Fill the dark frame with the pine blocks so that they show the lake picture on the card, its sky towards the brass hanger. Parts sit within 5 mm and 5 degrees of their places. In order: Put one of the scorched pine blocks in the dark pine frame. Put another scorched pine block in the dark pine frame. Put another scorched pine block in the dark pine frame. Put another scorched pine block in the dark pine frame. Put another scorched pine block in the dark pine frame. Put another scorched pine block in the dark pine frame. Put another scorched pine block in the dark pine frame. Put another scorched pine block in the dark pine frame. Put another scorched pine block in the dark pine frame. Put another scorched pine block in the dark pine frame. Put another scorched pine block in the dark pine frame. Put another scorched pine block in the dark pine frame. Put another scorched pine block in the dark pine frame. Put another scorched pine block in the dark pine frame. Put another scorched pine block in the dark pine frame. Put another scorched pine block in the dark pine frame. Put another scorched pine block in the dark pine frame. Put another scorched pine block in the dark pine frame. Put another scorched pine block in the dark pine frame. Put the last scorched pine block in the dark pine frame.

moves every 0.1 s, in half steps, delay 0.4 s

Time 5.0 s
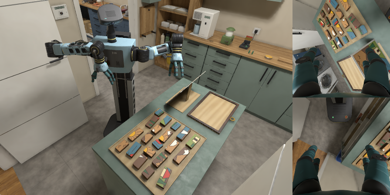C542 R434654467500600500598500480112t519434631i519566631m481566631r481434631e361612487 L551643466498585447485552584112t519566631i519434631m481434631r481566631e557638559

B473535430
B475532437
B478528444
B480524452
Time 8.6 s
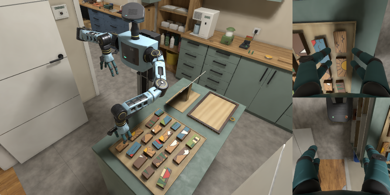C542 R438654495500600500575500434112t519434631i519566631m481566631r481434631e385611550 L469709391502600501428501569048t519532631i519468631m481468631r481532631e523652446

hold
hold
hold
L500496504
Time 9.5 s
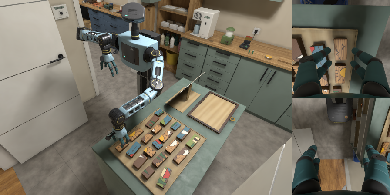C542 R438654495500600500575500434112t519434631i519566631m481566631r481434631e385611550 L467712388500600500425500566049t519532631i519468631m481468631r481532631e518652446

L507550505501494502500
L508564507
L505556504
L503544505
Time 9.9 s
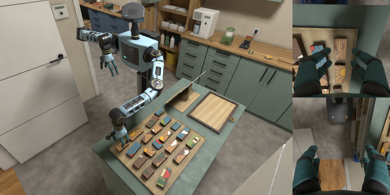C542 R438654495500600500575500434112t519434631i519566631m481566631r481434631e385611550 L467712389500600500425500566049t519532631i519467631m481467631r481533631e519652446

L500532504
hold
hold
hold
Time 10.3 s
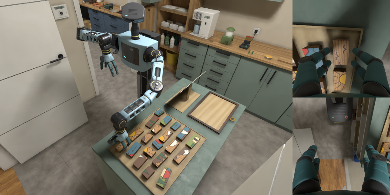C542 R438654495500600500575500434112t519434631i519566631m481566631r481434631e385611550 L468721389499600501423499564052t519534631i519466631m481466631r481534631e518655447

hold
hold
L502500503t500495500i500505500m500505500r500495500
hold
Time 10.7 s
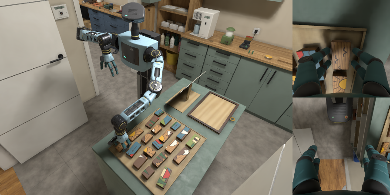C542 R438654495500600500575500434112t519434631i519566631m481566631r481434631e385611550 L468724389500600500423499564052t519534631i519466631m481466631r481534631e517657447

Lt500495500i500505500m500505500r500495500
L499496503t500495500i500505500m500505500r500495500
L499492503t500499500i500505500m500505500r500495500
L500482504t500499500i500502500m500502500r500498500
L503462505t500495498i500507498m500507498r500493498
L511440508t500491498i500513497m500513497r500487497
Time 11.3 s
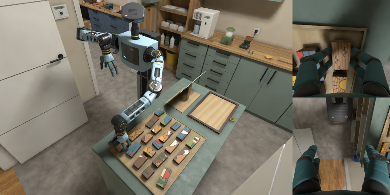C542 R438654495500600500575500434112t519434631i519566631m481566631r481434631e385611550 L468725389499600500423499564043t519530631i519470631m481470631r481530631e517657447

L548432524t500489497i500516495m500516495r500484495
L591438543i500516496m500516496r500485496
L633456561
L655474572
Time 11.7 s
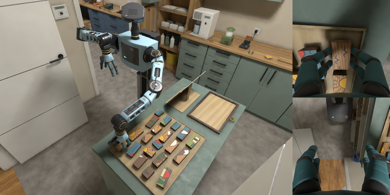C542 R438654495500600500575500434112t519434631i519566631m481566631r481434631e385611550 L468723389500600500423499564041t519529631i519471631m481471631r481528631e518656447

L666488577
L667494578
L667496578503502498500
L669498577
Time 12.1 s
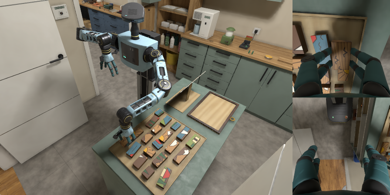C542 R438654495500600500575500434112t519434631i519566631m481566631r481434631e385611550 L479713393499600499423500564039t519527631i519472631m481472631r481527631e535653447

L670498575
L672498571e590406596
L672496567e573412599
L675498563503502501500e561422601
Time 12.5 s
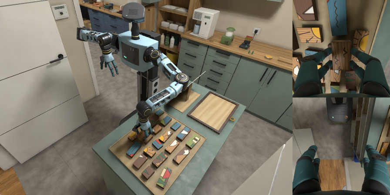C542 R438654495500600500575500434112t519434631i519566631m481566631r481434631e385611550 L504712404499600499423500564039t519527631i519472631m481472631r481527631e561645456

L676498560e547430597
L677498555e537442591
L679498549e529454585
L678498545e522470572
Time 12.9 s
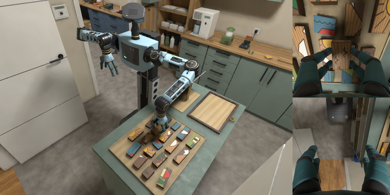C542 R438654495500600500575500434112t519434631i519566631m481566631r481434631e385612550 L531712415500600499424500565039t519527631i519472631m481472631r481527631e577630471

L680498539e518484561
L680498535e516496549
L681498529499502498500e513508536
L681500529e513520523
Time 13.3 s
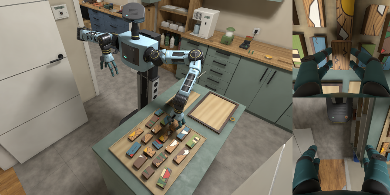C542 R438654495500600500575500434112t519434631i519566631m481566631r481434631e385612550 L558712424499600500425499566039t519527631i519472631m481472631r481527631e583620486

L682504527e510530510
L680506528e510544494
L677510525e507556480
L667516524501502497500
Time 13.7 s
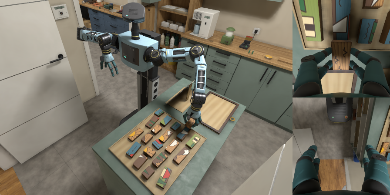C542 R438654495500600500575500434112t519434631i519566631m481566631r481434631e385612550 L586712429499600500425499566039t519527631i519472631m481472631r481527631e586618495

L640518521
L607516516
L567510509
hold
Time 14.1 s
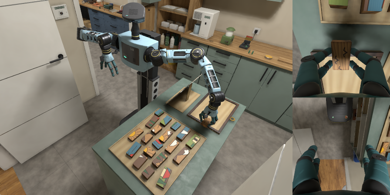C542 R438654495500600500575500434112t519434631i519566631m481566631r481434631e385612550 L614713433498600500425499566039t519527631i519472631m481472631r481527631e588624496

hold
L504498503
hold
hold
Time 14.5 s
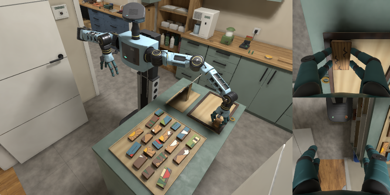C542 R438654495500600500575500434112t519434631i519566631m481566631r481434631e385612550 L634716436498600501426498567039t519527631i519472631m481472631r481527631e587634490

L497514504499498498500
L497530506
L497536506498498501500
L497530504498498501500
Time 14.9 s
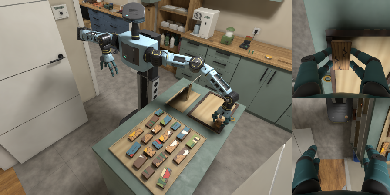C542 R438654495500600500575500434112t519434631i519566631m481566631r481434631e385612550 L635717435499600501426499567039t519527631i519472631m481472631r481527631e587635488

L498520497
L500512491
hold
hold
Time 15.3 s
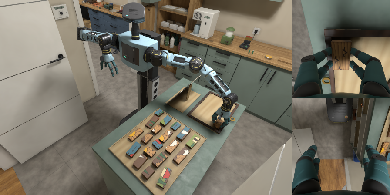C542 R438654495500600500575500434112t519434631i519566631m481566631r481434631e385612550 L635720436500600500425500566039t519527631i519472631m481472631r481527631e587636488

L499502498
hold
hold
hold
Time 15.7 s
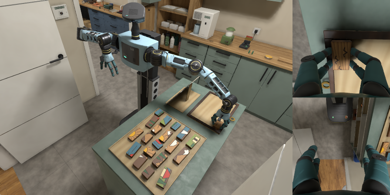C542 R438654496500600500575500434112t519434631i519566631m481566631r481434631e385612550 L635723435500600500425500566039t519528631i519472631m481472631r481527631e586639486

Lt500493499i500511498m500511498r500488498
L498500501t500498499i500504499m500504499r500496499
L498498501t500501500i500499500m500499500r500501500
L497492502t500503500i500496500m500497500r500503500
L497480504m500496500
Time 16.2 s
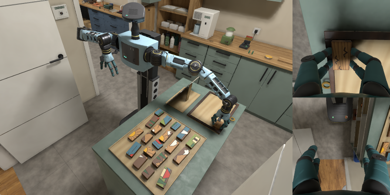C542 R438654496500600500575500434112t519434631i519566631m481566631r481434631e385612550 L635723434500600500425500566039t519528631i519473631m481473631r481528631e585640485

L494468506500498500500
L482454512500490500500i500498500r500502500
L460448518500476500500
L434454525500452500500t500501500m500499500r500501500
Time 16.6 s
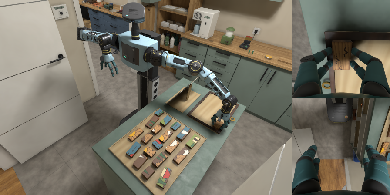C542 R438654495500600500575500434112t519434631i519566631m481566631r481434631e385612550 L635723434500600500425500566044t519531631i519471631m481471631r481531631e586639485

L414468530500430500500i500499500
L403482527499414503500
L403490522499406503500e493436533
L406496511499404503500e492452514
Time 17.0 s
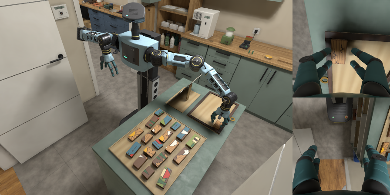C542 R438654495500600500575500434112t519434631i519566631m481566631r481434631e385612550 L632717435500600500420500560047t519532631i519469631m481468631r481532631e587633490

L410498500499404503500
L415500488499404503500
L422498479499404503500
L426500475501404502500
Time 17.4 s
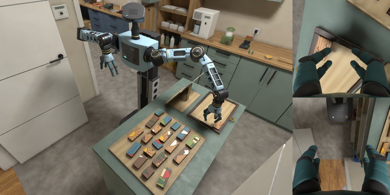C542 R438654495500600500575500434112t519434631i519566631m481566631r481434631e385612550 L618713439500600500402501520048t519532631i519468631m481468631r481532631e588620498

L429498471501404502500
L431500467501404502500
L432500465498402501500
L436500463500402500500
